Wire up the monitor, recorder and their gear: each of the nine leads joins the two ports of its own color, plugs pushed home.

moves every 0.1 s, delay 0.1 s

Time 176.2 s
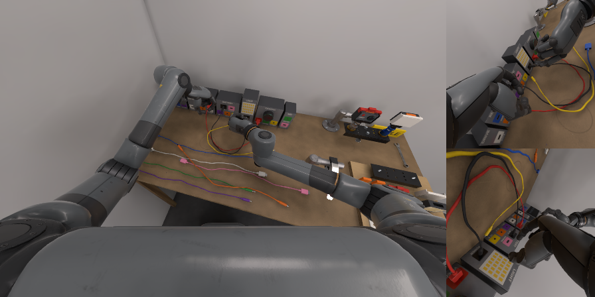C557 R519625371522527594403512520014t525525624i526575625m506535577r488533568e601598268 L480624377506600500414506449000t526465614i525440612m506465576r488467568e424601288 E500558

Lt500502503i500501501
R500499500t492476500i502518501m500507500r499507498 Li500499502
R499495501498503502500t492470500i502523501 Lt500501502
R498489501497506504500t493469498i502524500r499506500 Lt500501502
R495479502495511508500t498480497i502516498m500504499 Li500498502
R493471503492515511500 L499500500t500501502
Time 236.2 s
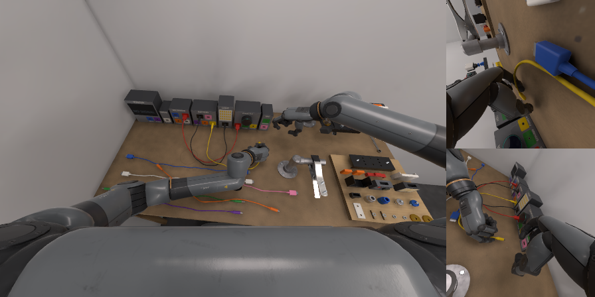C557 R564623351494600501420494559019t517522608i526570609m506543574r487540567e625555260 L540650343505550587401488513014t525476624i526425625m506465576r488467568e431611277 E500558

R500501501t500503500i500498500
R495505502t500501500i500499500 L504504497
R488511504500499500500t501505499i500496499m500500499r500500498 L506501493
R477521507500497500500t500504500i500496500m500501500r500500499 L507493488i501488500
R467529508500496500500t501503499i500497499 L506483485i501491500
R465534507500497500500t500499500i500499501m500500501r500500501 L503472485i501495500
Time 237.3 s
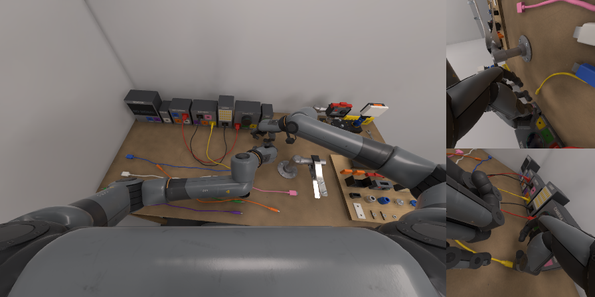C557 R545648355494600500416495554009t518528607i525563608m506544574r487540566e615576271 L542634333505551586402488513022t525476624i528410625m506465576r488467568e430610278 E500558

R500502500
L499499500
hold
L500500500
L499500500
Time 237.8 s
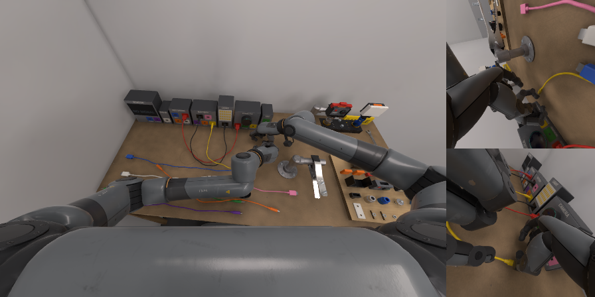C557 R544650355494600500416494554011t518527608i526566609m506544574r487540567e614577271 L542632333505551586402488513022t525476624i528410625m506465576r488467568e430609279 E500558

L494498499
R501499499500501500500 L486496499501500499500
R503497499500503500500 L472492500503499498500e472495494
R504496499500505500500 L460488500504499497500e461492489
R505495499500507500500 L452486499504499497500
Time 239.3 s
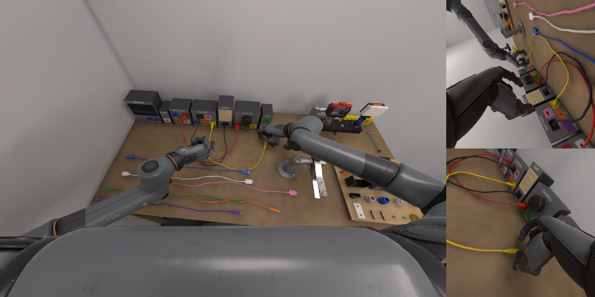C557 R552649354494600503436494577011t518527608i526566609m506544574r487540567e618578262 L477621333506533594400501506022t525476624i528410625m506465576r488467568e383591237 E500558

R500502500 L491501501
L497500501501499500500
hold
hold
R500505500
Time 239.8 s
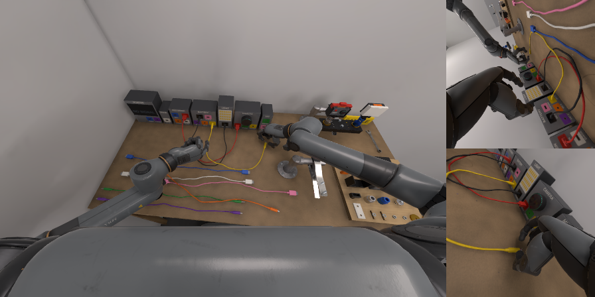C557 R552650354494600503436494577011t518527608i526566609m506544574r487540567e617579262 L473621333505531595400501505022t525476624i528410625m506465576r488467568e384592229 E500558

R500510500
R500512500
R500511500
R500506500 L500500500
hold
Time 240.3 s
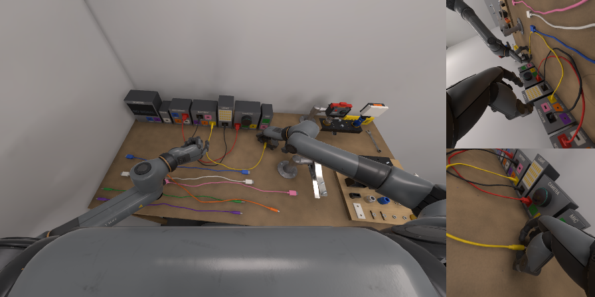C557 R552655354494600503436494577011t518527608i526566609m506544574r487540567e616581262 L473621333505531595400501505022t525476624i528410625m506465576r488467568e384592229 E500558

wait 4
R501501500t499499500
hold
hold
hold
R500501500
R500504500
R500505500
R500500500
Rt500499502
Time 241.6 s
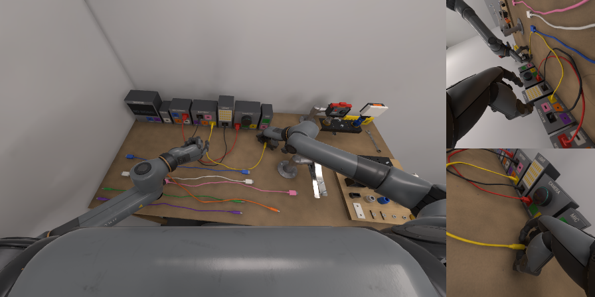C557 R552656354494600503436494577011t517527606i526566609m506544574r487540567e616581263 L473621333505531595400501505022t525476624i528410625m506465576r488467568e385592229 E500558

R500500501
Rt500500501
hold
hold
Rt500504500i500496500
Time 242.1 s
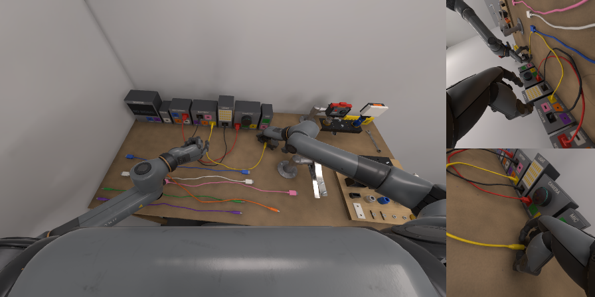C557 R552655354494600503436494577012t517527608i526566609m506544574r487540567e616581262 L473621333505531595400501505022t525476624i528410625m506465576r488467568e385592229 E500558

Rt500505500i499495500
hold
Ri499495500
Ri499495500
Rt500501500i499495500
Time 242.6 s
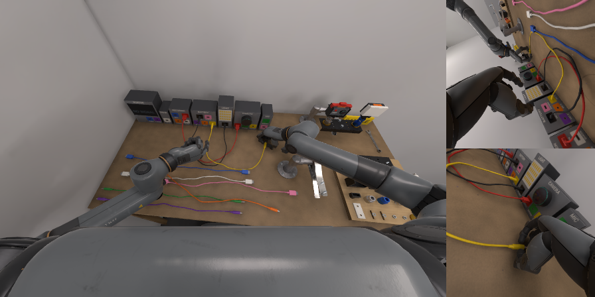C557 R552655354494600503436494577004t517532608i525560609m506544574r487540567e616581262 L473621333505531595400501505022t525476624i528410625m506465576r488467568e385592229 E500558

Rt500502500i499495500
Rt500503500i499495500
Rt500500499i500499499
R500501500t501502499i500498498m500500498r500500498
Rt501503498m500500497r500500497
Rt501505499i500496498
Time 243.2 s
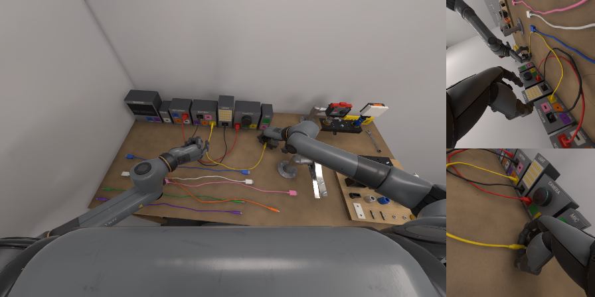C557 R552655354494600503436494577001t517532607i525555609m506544573r487540566e616581262 L473621333505531595400501505022t525476624i528410625m506465576r488467568e385592229 E500558

Rm500500497r500500497
Rm500500497r500500497
Rm500500497
Rt501505498i500495497m500500497r500500497 L502500500
R500498500t501509496i499491495m500500497 L509500499
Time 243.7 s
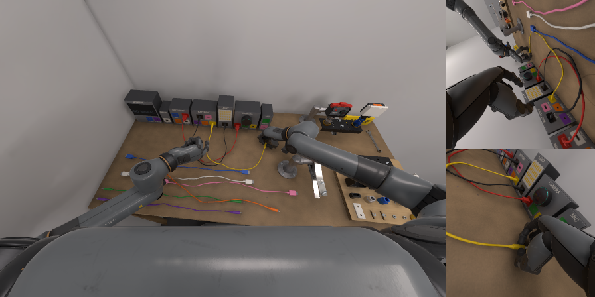C557 R552655354494600503436494577000t517533607i525555609m506544569r487540561e616581262 L473621333505531595400501505022t525476624i528410625m506465576r488467568e385592229 E500558

R500495500t502511495i499489494m500500497r500501497 L519501498
R500491500m500500497 L533501498
R500487500t502511496i499489494r500501498 L545502497500501500500
R500483500m500501498r500501498 L553502496
R500480500500499500500i499489493 L556502495
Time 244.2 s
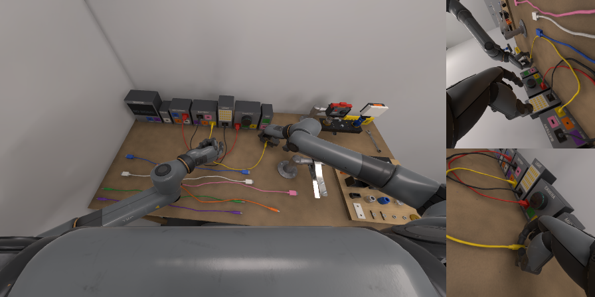C557 R552651354494600503436494577000t516535607i525554609m506544565r487541558e617579262 L490621331505531595400502505022t525476624i528410625m506465576r488467568e388597239 E500558

R499477499500497500500 L557502495499501500500
R498476498500494500500 L557502495499502500500
R496478498500491500500 L558503496e544521528
R494481497500489500500 L558505500500502500500
R494487496500490500500 L555509506
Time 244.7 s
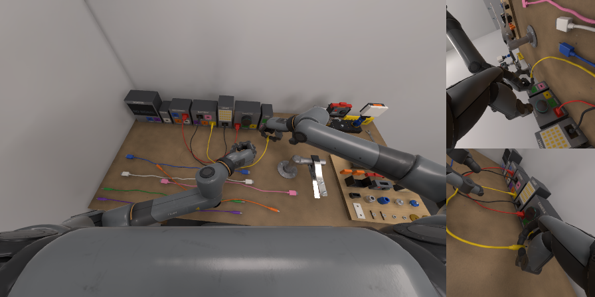C557 R551639353494600503428494569000t516535607i525554609m506545564r487542557e620572263 L522623329507531595400502507022t525476624i528410625m506465576r488467568e409612256 E500558

R494492496500491501500 L549514512
R495496496499493501500 L537515517
R495499497499496500500 L524514517
R496500498500498500500 L511509512
R498500499 L502504506
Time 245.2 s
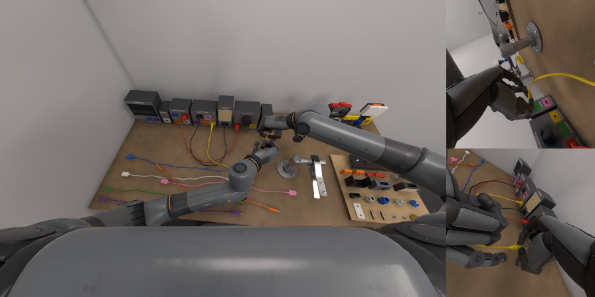C557 R548636351493600501420494560000t516535607i525554609m506545564r487542557e620568265 L543629336508531595400501508022t525476624i528410625m506465576r488467568e432617264 E500558

hold
L499500500500501500500
hold
hold
Rt504510495r500501500 L504502502502499499500
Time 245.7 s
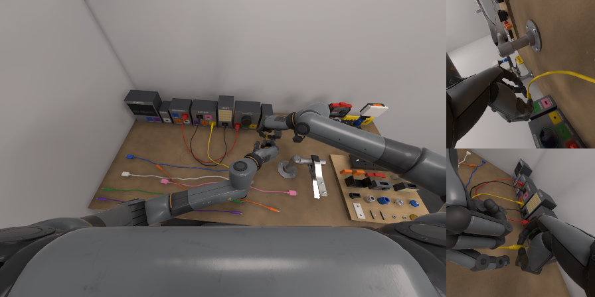C557 R548636351493600502420493559000t516535607i525554609m506545564r487542557e620569265 L544630337509531595400501509022t525476624i528410625m506465576r488467568e433617265 E500558

L508505503504499499500
L510506507505499499500
L509506511505498499500
L506505509
L502502504501500500500
